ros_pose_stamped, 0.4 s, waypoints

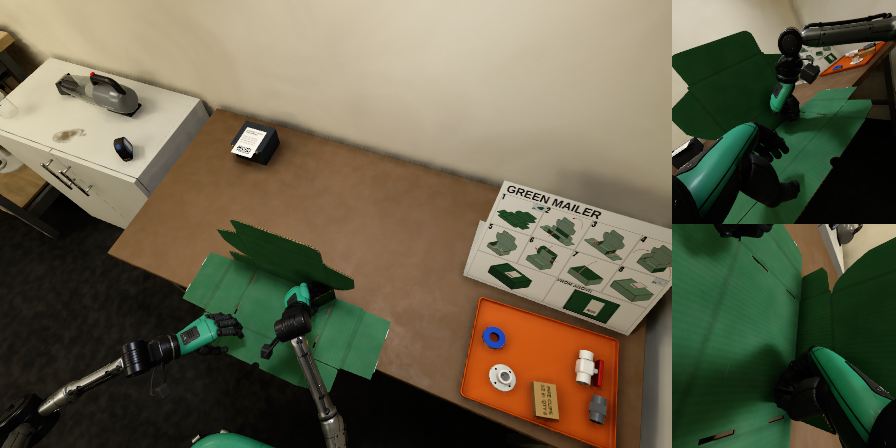R 625 -128 19, 24 -36 -90, 60 79 -16, 0, tips 12 37 124, 20 52 124, 4 50 125, -12 49 121, -28 51 109. L 475 35 55, 18 -37 -91, -78 51 -36, 41, tips 15 -19 125, 21 -75 125, 4 -75 125, -12 -76 122, -27 -78 109. Base. Camera 385 -350 1027, 44 20 -87, 30 -95 -7
right_pose: {position: {x: 0.6253, y: -0.1278, z: 0.0186}, orientation: {x: 0.294, y: 0.929, z: -0.141, w: 0.173}}
right_gripper: {position: 0.0000}
right_thumb: {thumb_x: 0.0121, thumb_y: 0.0366, thumb_z: 0.1239}
right_index: {index_x: 0.0197, index_y: 0.0517, index_z: 0.1236}
right_middle: {middle_x: 0.0043, middle_y: 0.0498, middle_z: 0.1252}
right_ring: {ring_x: -0.0123, ring_y: 0.0488, ring_z: 0.1213}
right_little: {little_x: -0.0278, little_y: 0.0512, little_z: 0.1092}
left_pose: {position: {x: 0.4747, y: 0.0345, z: 0.0549}, orientation: {x: 0.447, y: -0.870, z: 0.208, w: 0.006}}
left_gripper: {position: 0.0412}
left_thumb: {thumb_x: 0.0150, thumb_y: -0.0188, thumb_z: 0.1246}
left_index: {index_x: 0.0208, index_y: -0.0751, index_z: 0.1254}
left_middle: {middle_x: 0.0039, middle_y: -0.0749, middle_z: 0.1250}
left_ring: {ring_x: -0.0123, ring_y: -0.0759, ring_z: 0.1216}
left_little: {little_x: -0.0274, little_y: -0.0778, little_z: 0.1093}
base: {forward: 0.0000, left: 0.0000, turn_left: 0.000}

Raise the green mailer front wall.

right_pose: {position: {x: 0.6220, y: -0.1325, z: 0.0022}, orientation: {x: 0.292, y: 0.930, z: -0.152, w: 0.164}}
right_thumb: {thumb_x: 0.0160, thumb_y: 0.0492, thumb_z: 0.1199}
right_index: {index_x: 0.0200, index_y: 0.0485, index_z: 0.1228}
right_middle: {middle_x: 0.0045, middle_y: 0.0470, middle_z: 0.1237}
right_ring: {ring_x: -0.0123, ring_y: 0.0486, ring_z: 0.1212}
right_little: {little_x: -0.0278, little_y: 0.0510, little_z: 0.1091}
left_pose: {position: {x: 0.4385, y: -0.0186, z: 0.0326}, orientation: {x: 0.393, y: -0.864, z: 0.316, w: 0.005}}
left_gripper: {position: 0.0418}
left_thumb: {thumb_x: 0.0152, thumb_y: -0.0184, thumb_z: 0.1245}
left_index: {index_x: 0.0208, index_y: -0.0755, index_z: 0.1254}
left_middle: {middle_x: 0.0038, middle_y: -0.0746, middle_z: 0.1250}
left_little: {little_x: -0.0273, little_y: -0.0777, little_z: 0.1093}
base: {forward: -0.0001, left: 0.0000, turn_left: 0.000}
